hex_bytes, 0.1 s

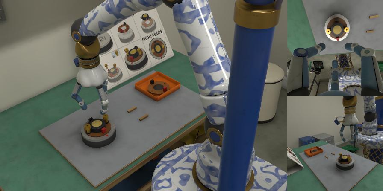R -183 651 858, 0 100 0, 99 0 11, 58, tips 0 -38 147, 32 18 147, -32 18 147. Base. Camera 834, -3 59 81, 100 5 0

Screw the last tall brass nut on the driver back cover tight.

7B588F7FB7E980C796940800800800800800800800800800800800800
